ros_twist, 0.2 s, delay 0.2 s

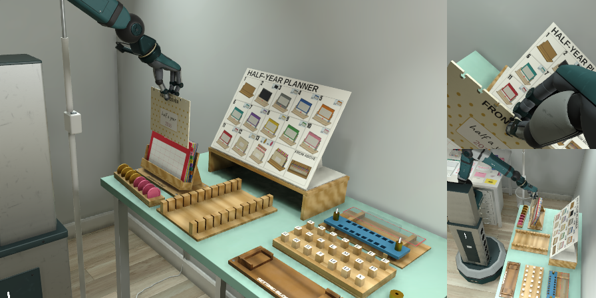R 69 -542 301, 0 -8 -100, -2 -100 8, 0, tips 16 42 124, 21 53 125, 6 53 125. Base. Camera -998 163 603, 71 -62 -34, -64 -76 5

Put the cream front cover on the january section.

twist: {linear: {x: 0.064, y: 0.000, z: -0.202}, angular: {x: -0.07, y: -0.04, z: 0.07}}
gripper: {position: 0.000}
thumb: {thumb_x: 0.000, thumb_y: 0.000, thumb_z: 0.000}
index: {index_x: 0.000, index_y: 0.000, index_z: 0.000}
middle: {middle_x: 0.000, middle_y: 0.000, middle_z: 0.000}
cmd_vel: {linear: {x: 0.000, y: 0.000}, angular: {z: 0.00}}
